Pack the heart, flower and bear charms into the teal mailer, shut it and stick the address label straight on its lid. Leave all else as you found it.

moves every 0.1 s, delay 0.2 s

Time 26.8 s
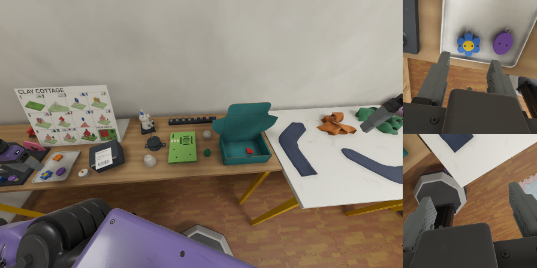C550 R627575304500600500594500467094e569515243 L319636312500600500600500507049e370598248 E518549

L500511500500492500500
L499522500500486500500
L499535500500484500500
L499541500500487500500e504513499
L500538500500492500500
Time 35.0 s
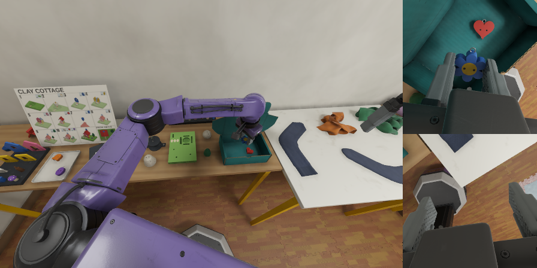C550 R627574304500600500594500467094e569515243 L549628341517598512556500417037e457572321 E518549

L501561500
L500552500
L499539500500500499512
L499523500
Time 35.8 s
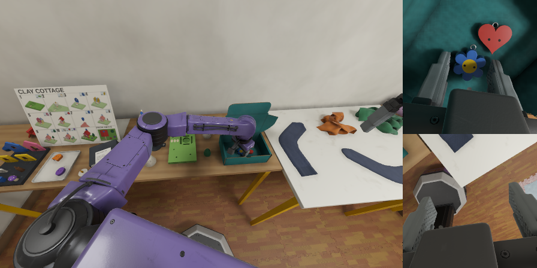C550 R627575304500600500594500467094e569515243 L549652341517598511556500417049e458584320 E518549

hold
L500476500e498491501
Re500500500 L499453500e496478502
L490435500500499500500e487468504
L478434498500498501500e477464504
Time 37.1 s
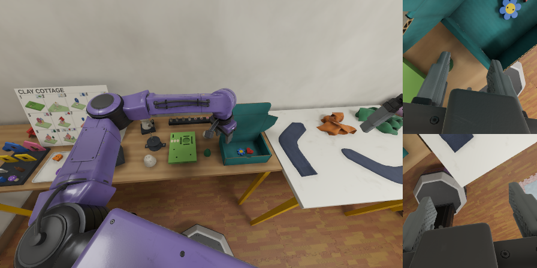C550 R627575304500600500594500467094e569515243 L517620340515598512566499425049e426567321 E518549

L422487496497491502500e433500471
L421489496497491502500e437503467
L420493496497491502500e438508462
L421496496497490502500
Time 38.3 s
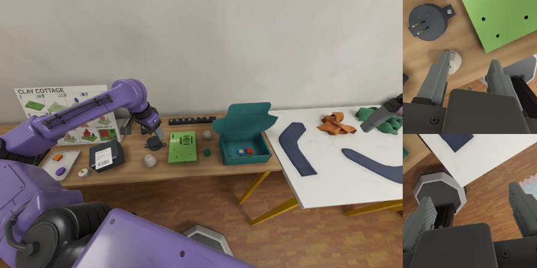C550 R627575304500600500594500467094e569515243 L441614338509599509586497449049e374576282 E518549

L420501496498490502500
L420501496498490502500
L420501496498490502500e493510462
L420501496497491502500e495508467
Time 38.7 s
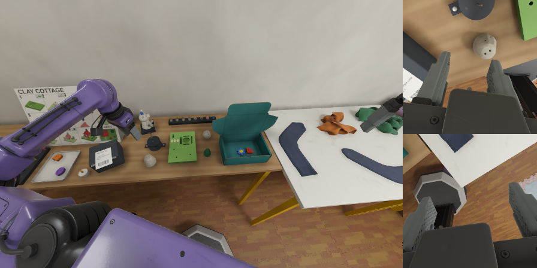C550 R627575304500600500594500467094e569515243 L419614338507599508590497457049e369582268 E518549

L420502496497491502500
L420502496498491502500
L420505496498491502500
L420508496498491502500
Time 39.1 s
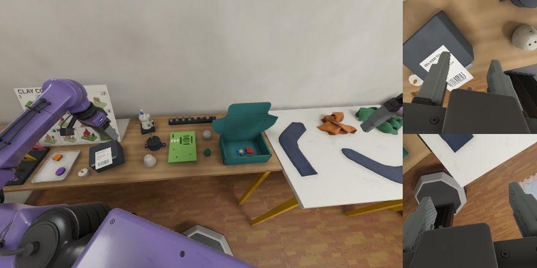C550 R627574304500600500594500467094e569515243 L392614337505600506594497467049e368584258 E518549

L420512496498490502500
L421516496498490502500
L422520496498490502500
L423523496498491502500
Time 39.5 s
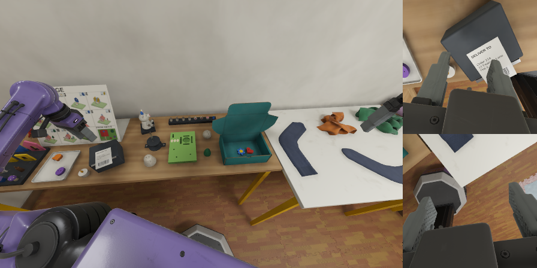C550 R627574304500600500594500467094e569515243 L370617337504600504597498476049e367586254 E518549

L424525496498491502500e502508508
L425527496498491502500
L425528496498491502500
L425528495498491502500
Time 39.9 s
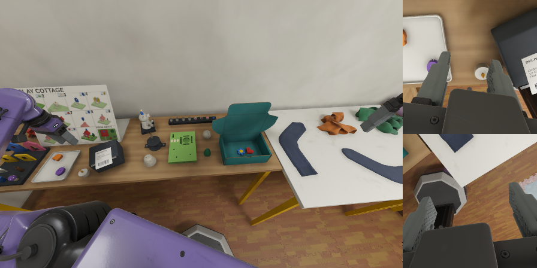C550 R627575304500600500594500467094e569515243 L347624336502600503599498485049e368588256 E518549

L425528496498491502500
L429526496498491502500
L447519496499493503500
hold
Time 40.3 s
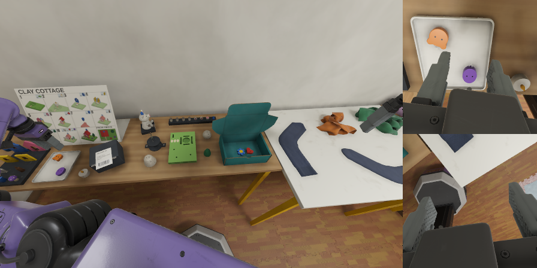C550 R627575304500600500594500467094e569515243 L324634336502600500600498495049e369586266 E518549

hold
hold
hold
hold
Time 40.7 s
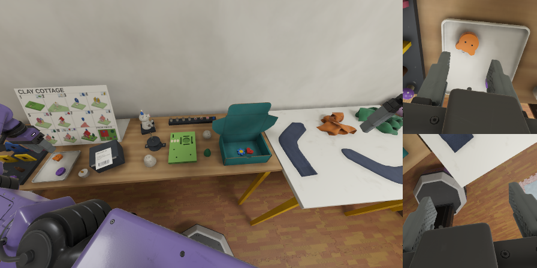C550 R627575304500600500594500467094e569515243 L317636335500600500600500498049e370584270 E518549

L499500500
hold
L499507500500497500500
L499522501500493500500
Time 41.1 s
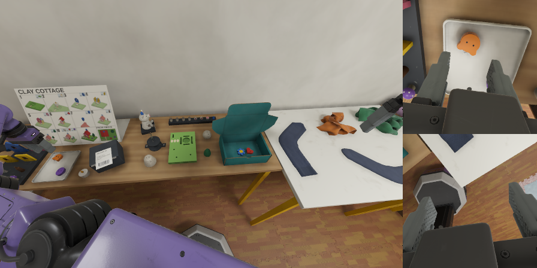C550 R627575304500600500594500467094e569515243 L316636335500600500600500499049e370584270 E518549

L499535501500491500500
L500541501
L499537500500496500500
L500529500
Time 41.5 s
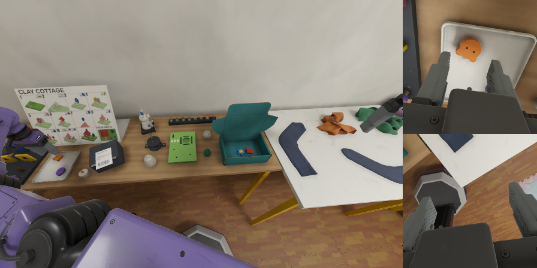C550 R627575304500600500594500467094e569515243 L316645335500600500600500506049e370584271 E518549

L500518500
hold
hold
hold
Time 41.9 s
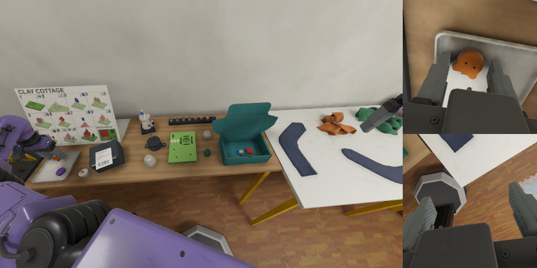C550 R627575304500600500594500467094e569515243 L316652335500600500600500507049e371584273 E518549

L500500500500500500477
hold
hold
hold
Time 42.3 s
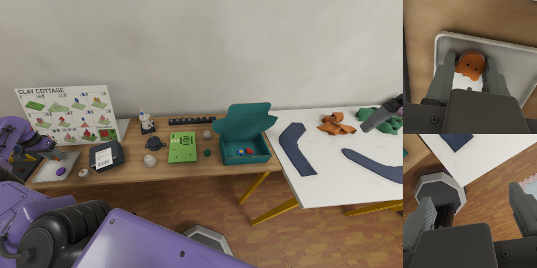C550 R627575304500600500594500467094e569515243 L316653335500600500600500507037e371584273 E518549

L502488500
L504466500
L513450500500502499500
L527443500501505499500
L542448500501508499500
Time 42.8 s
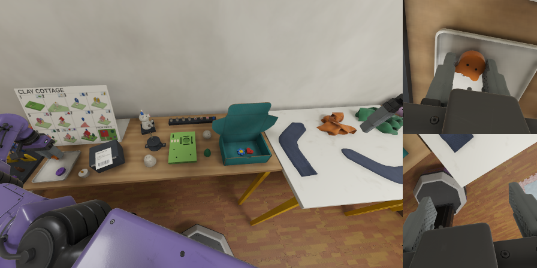C550 R627575304500600500594500467094e569515243 L319643336501600500600499506037e370584270 E518549

L555456500501511500500
L564464501501513499500
L569470501501514499500e498508476
L572473501501514498500e499506481
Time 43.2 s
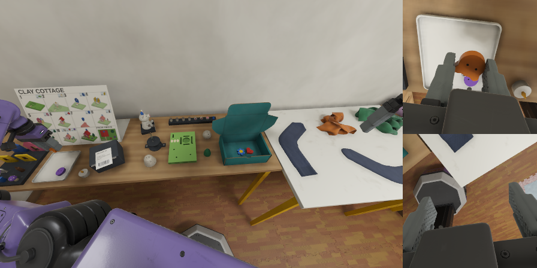C550 R627575304500600500594500467094e569515243 L335629336501600502600499495037e368587260 E518549

L574476501501514498500
L575479501501514498500
L576483501501514498500
L577486502501514498500
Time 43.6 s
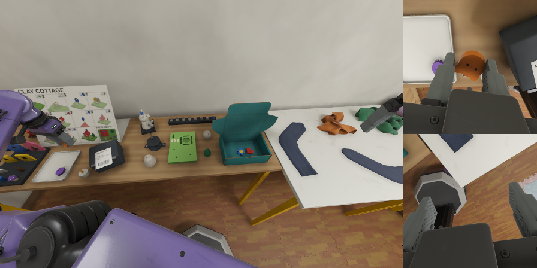C550 R627575304500600500594500467094e569515243 L358621336502600504598499480037e368588254 E518549

L577490502501514497500
L578493502501514497500
L578497501501514497500
L578499501501514498500
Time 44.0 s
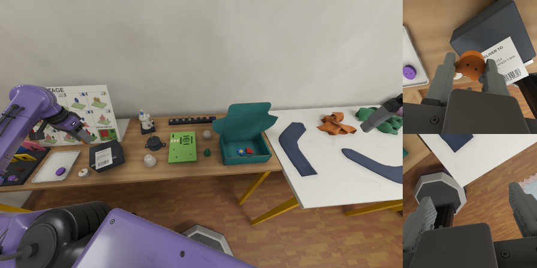C550 R627575304500600500594500467094e569515243 L381618337504600505594498466037e368587254 E518549

L579500501501514498500
L579500501502514498500
L579501501502514498500
L578501501501514497500
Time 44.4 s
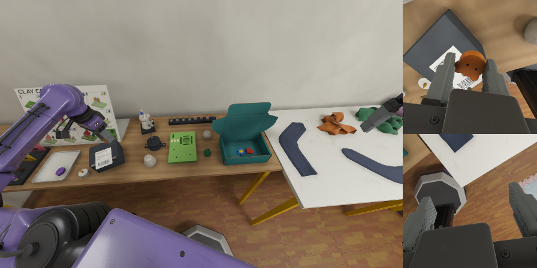C550 R627575304500600500594500467094e569515243 L402618337506600506589498454037e368584259 E518549

L578501501501514497500
L578501501501514497500
L579501501502514498500
L578500501502514498500
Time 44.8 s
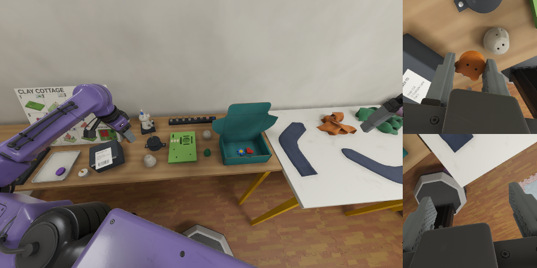C550 R627575304500600500594500467094e569515243 L426618337509599506581497441037e370581270 E518549

L579500501502514498500
L578500501501514498500
L578501501501514498500
L578502501501514498500
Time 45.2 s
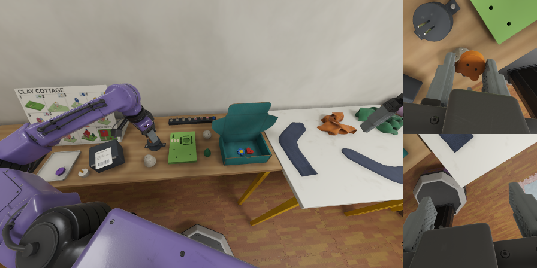C550 R627575304500600500594500467094e569515243 L450618338511599507571497430037e376574286 E518549

L578503501502514498500
L578504501502514498500
L578505500502514498500
L578507500502514498500e556490542
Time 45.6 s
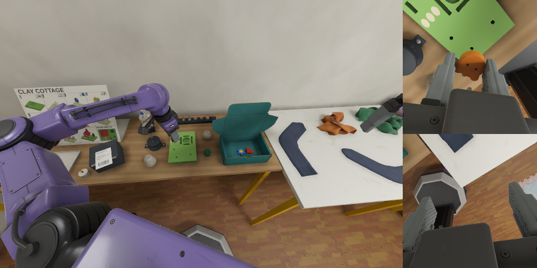C550 R627575304500600500594500467094e569515243 L474618338513599507560498420037e390567302 E518549

L578509500502514498500e561495539
L578511501502514497500e562499534
L578512501502514497500e565502530
L577513500502514497500e567504525
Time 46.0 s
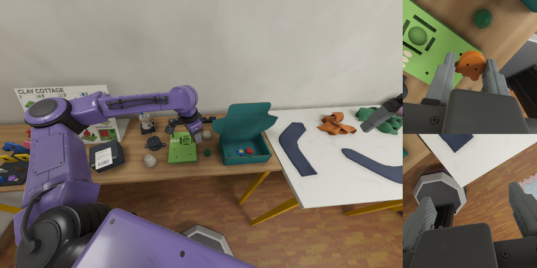C550 R627575304500600500594500467094e569515243 L498620338515599506547499412037e408564315 E518549

L577513500502514498500e567506520
L577513500502514498500e569508515
L577513501502514498500e570511510
L565511500502511498500e559510505
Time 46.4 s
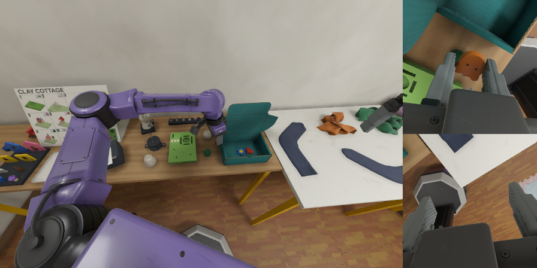C550 R627575304500600500594500467094e569515243 L521624339518598506534499406037e429566321 E518549

L543508499501507498500e539508502
hold
hold
hold
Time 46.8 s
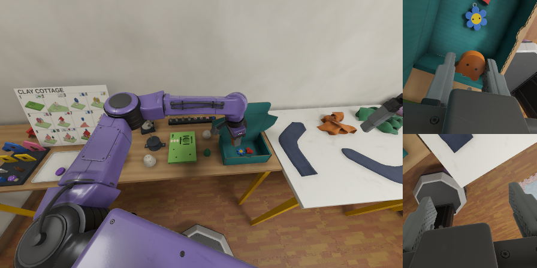C550 R626575304500600500594500467094e569515243 L537627338520598505525500403037e443568322 E518549

hold
hold
L501522500
L500543500e503522502
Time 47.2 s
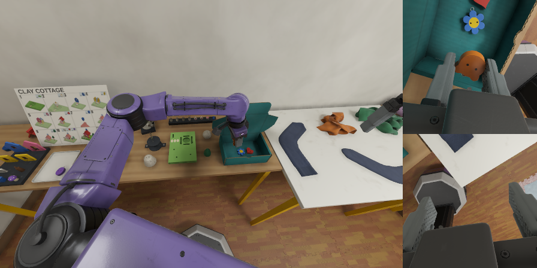C550 R627575304500600500594500467094e569515243 L538627338520598505524500403037e444568322 E518549

L500559500e503530502
L500560501e504531502
L500551500e503526500
L500539500500500500512e504520500
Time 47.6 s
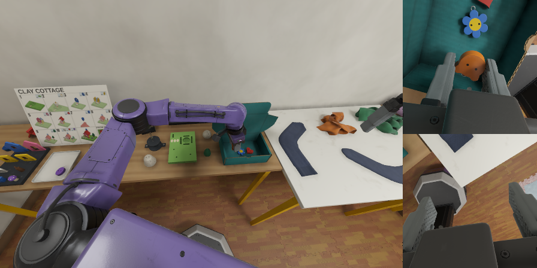C550 R627574304500600500594500467094e569515243 L538642338520598505524500403037e445576323 E518549

Re500499500 L500523499
hold
hold
hold
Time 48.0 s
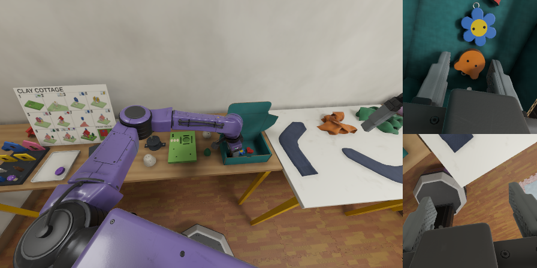C550 R627574304500600500594500467094e569515243 L538651338520598505524500403049e446580323 E518549

hold
L500500500
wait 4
L499500500
hold
hold
hold
L500477500e496491501
L500455500e494480500
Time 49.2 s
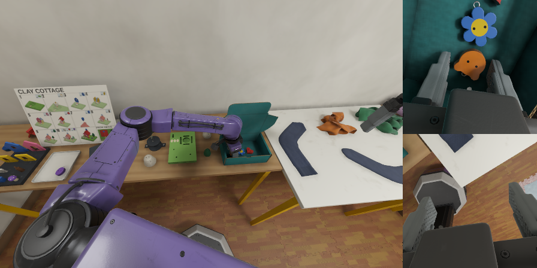C550 R627575304500600500594500467094e569515243 L538652338520598505524500403049e446580323 E518549

L500436499e495472500
L499430497e494466498
L500428493e497464497
L501429490e498463495
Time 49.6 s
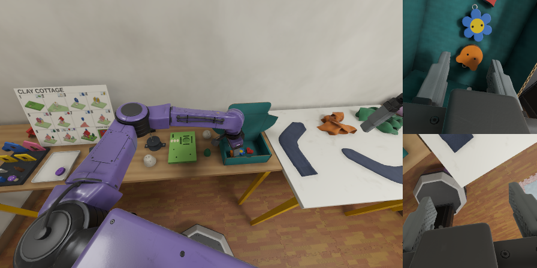C550 R627575304500600500594500467094e569515243 L538639338520598505524500403049e444573323 E518549

L501428487e500463494
L501433486e502466493
L501450489
hold
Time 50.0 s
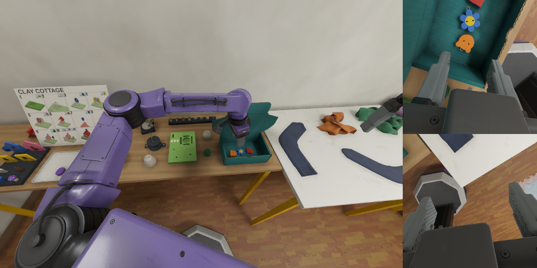C550 R627575304500600500594500467094e569515243 L538616336520598505524500403049e444562321 E518549

L500489498
L500497500500500500500
hold
hold
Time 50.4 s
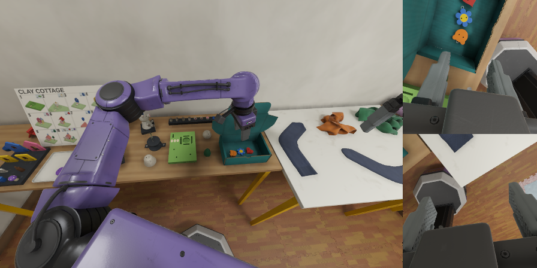C550 R627575304500600500594500467094e569515243 L538607333520598505524500403049e444558320 E518549

hold
R500496500e500496500 L500496500e500496500
R500489500e500489500 L500489500e500489500
R500480500e500481500 L500480500e500480500
R500471499e500475499 L499471500e500473499
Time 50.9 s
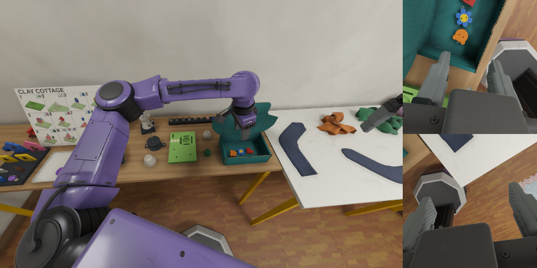C550 R627575304500600500594500467094e569515243 L538607333520598505524500403049e444558320 E518549

R500466499e501472499 L499466500e500469499
R500467499e500471499 L499467500e500469499
R499469500e500471500 L500469500e500470500
R500470500e500471500 L500471500e500471500
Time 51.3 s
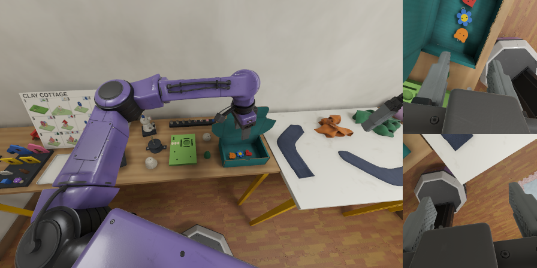C550 R627573304500600500594500467094e569515243 L538605334520598505524500403049e444557320 E518549

R500472501e500471500 L500472500e500471500
R500471500e500471500 L500470499e500471500
R500472500e500471500 L500472499e500471500
R500472500e500471500 L500471500e500471500
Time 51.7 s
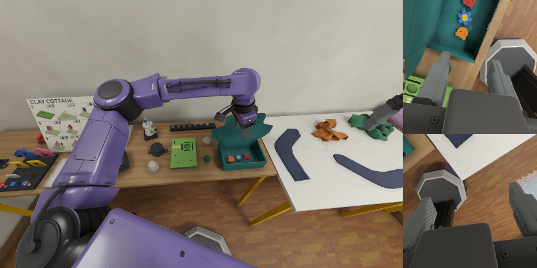C550 R627573304500600500594500467094e569513243 L538605334520598505524500403049e444556320 E518549

R500474500e500471500 L500475500e500473501
R500481500e499475501 L500481500e500478501
L500489500
hold
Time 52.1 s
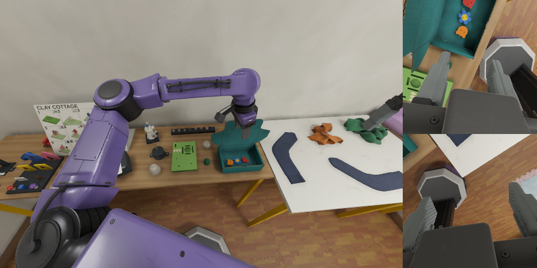C550 R627573304500600500594500467094e569514243 L538605333520598505524500403049e444556320 E518549

R500498500
hold
hold
hold
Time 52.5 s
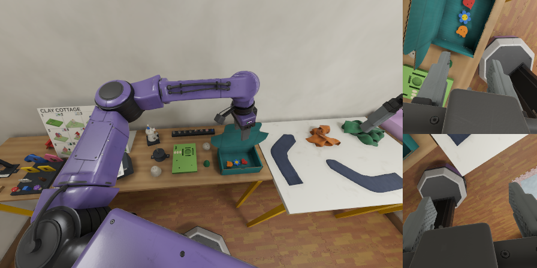C550 R627575304500600500594500467094e569515243 L538607333520598505524500403049e444558320 E518549

hold
B503500505
B509500518
R499500502 B517501535
L498501504 B524501550
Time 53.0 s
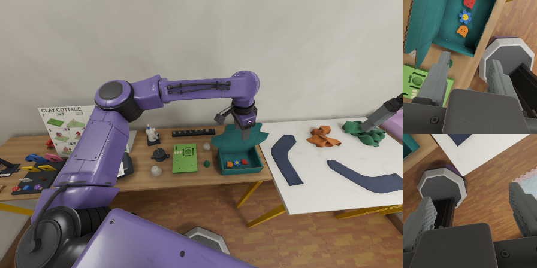C549 R627574304500600501594500467094e569515244 L538606334520598505524500403049e444558321 E518549

R497501507 B530502560
B534502567
L498500501 B535502570
B534502569
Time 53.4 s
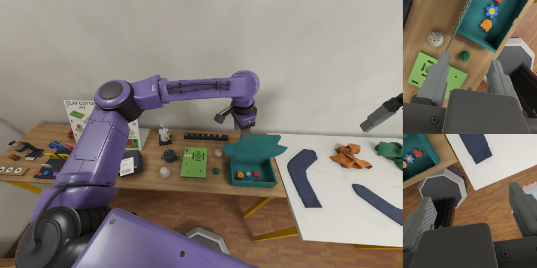C550 R626575305500600500594500467094e569515243 L538607334520598505524500403049e444558320 E518549

B532502564
B528502555
B521501541
L501499498 B513501525
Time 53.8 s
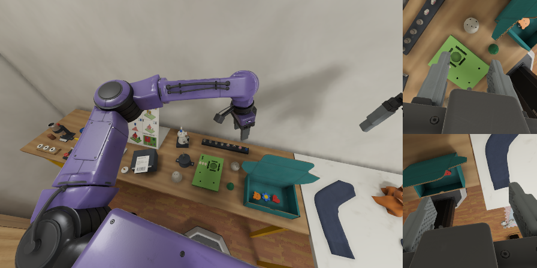C550 R626575305500600500594500467094e569515243 L538607333520598505524500403049e444558320 E518549

R501499495 B503500510
R502498493 L503498495 B490500502
B475500499
B461500500
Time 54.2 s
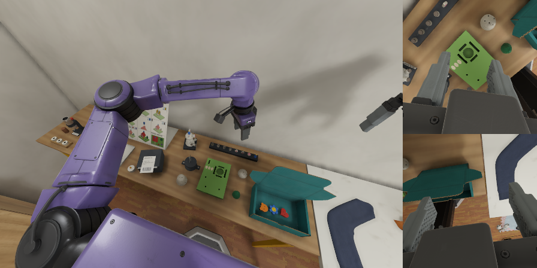C550 R626575304500600499594500467094e569515242 L538607333520598504524499403049e444557319 E518549

L497497495 B450500501
B445500502
B446500502
B454500501
